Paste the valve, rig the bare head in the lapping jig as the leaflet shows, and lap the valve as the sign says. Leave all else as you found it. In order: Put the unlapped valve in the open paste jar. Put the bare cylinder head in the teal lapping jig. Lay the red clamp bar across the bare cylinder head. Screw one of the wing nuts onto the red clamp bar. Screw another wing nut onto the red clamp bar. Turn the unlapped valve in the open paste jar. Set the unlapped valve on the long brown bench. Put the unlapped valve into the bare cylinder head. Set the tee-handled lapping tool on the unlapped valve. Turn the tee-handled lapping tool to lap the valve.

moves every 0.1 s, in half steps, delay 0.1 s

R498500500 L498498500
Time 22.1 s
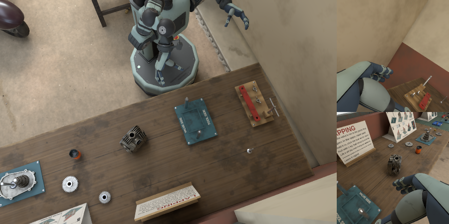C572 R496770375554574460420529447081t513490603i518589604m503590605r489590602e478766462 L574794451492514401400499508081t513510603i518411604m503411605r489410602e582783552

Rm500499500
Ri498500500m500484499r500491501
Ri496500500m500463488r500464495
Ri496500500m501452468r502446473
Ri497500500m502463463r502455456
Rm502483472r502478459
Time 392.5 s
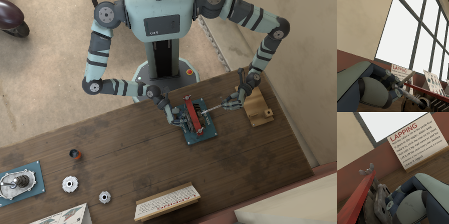C572 R513811339597518481480500402000t517537567i514540605m505537562r492534555e411784375 L553799353406514470481549585000t512466603i521455605m505459604r491464548e608758423

L494500501
L494502501
L492502500
L489502499i492526484
Ri505477487 L487502497
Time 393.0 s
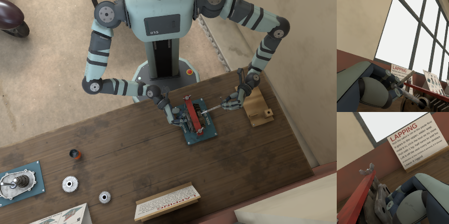C572 R513811339596518481480500402000t517537567i514541605m505537562r492534555e411784375 L553800353406514470481549585000t512465602i521455606m504460604r491464547e609759424

L487502497
L485504498t508466476m499514491
R530490521 L483504498
L481504498t507466476i493523488m499517488
R528490520 L481504497
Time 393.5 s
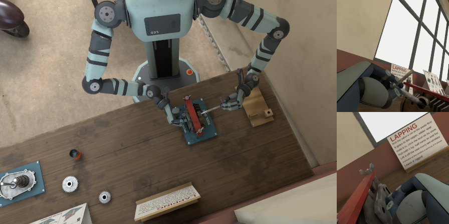C572 R513811339596518481480500402000t517537567i514541605m505537562r492534555e411784375 L552800352406514470480549585000t512464602i521455605m505461603r491464547e608760423

hold
Ri506476487 L484502494
Ri506476486
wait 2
Ri506476486 L491500498
Ri506476486 L501498504498498500500t507466477i493521488m499514489
L503498505t503482491i496511495m500507495
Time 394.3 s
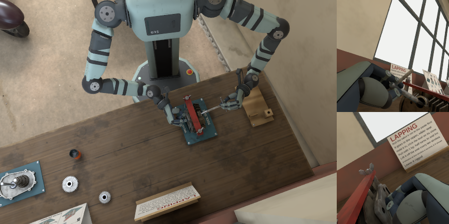C572 R513811339596518481480500402000t517537567i514541605m505537562r492534555e410783375 L552800353405514470481549585000t512464602i521456606m504463603r491464547e608760423

Ri506476486 L503498505t500501500i500501500m500501500
L503498503i500499500m500499500
R528490522
R529490524 Lt500499499i500499499m500499499
Lt500500499m500498500
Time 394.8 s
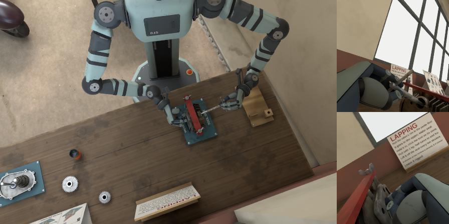C572 R513811339597518481481500402000t517537567i514540605m505537562r492534555e411784375 L551800353406514470480550584000t512467603i521454606m504462603r491464547e608760423

Lt500504500i499494500m500493501r500500501
Lt500510502i500490500m500483502r500501504
R530490523 Lt500515502i499486499m501478502r500502505
Lt501516502i499489500m501481502r500502506
Lt501508501i499494500m501492501
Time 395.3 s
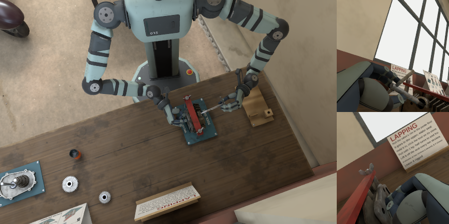C572 R513811339597518481480500402000t517537567i514540605m505537562r492534555e411784375 L551800352406514469480550584028t512481604i521441605m505441605r491466552e608760423

Lt500501500r500500503
Lr500500502
Lt500498500
L508500506500500498500
L507502504501500496500
Ri505476487 L511504501500500490500
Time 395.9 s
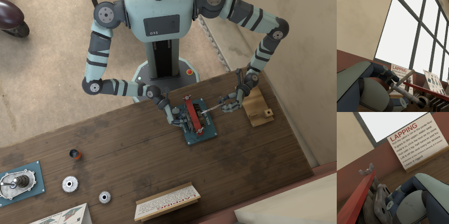C572 R513811339597518481480500402000t517537567i514540605m505537562r492534555e411784375 L552800352406515469481550585031t512482605i520439605m505439605r491466555e608759423

L512506499500500484500
L512508497502498481500
Ri505476486 L508508498502498483500
R531488525 L502506500499498488500
L496504499
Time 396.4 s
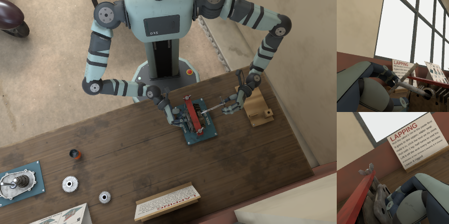C572 R513811339597518481480500402000t517537567i515539604m505537562r492534555e411784375 L553803351409528469487551585031t513482605i520439605m505439605r491466555e609756425

L494502501500500500500
Ri505477487 L499500504
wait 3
Lt500496500i500503500m500504500
Lt500495500i500505500m500505500
Lt500495500m500505500
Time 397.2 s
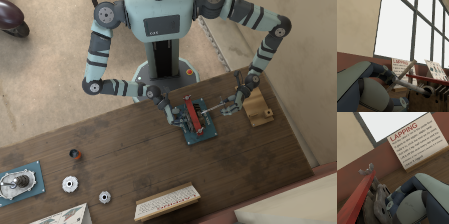C572 R513811339597518481480500402000t517537567i515539604m505537562r492534555e411784375 L551804350410529469487551585030t513482605i520439605m505440605r491466555e609756424

Ri505478487 Lt500495500i500505500m500505500
Lt500496500i500505500m500505500
Lt500496500i500505500m500505500
Ri505480488 Lt500496500i500505500m500505500
Lt500495500i500505500m500505500
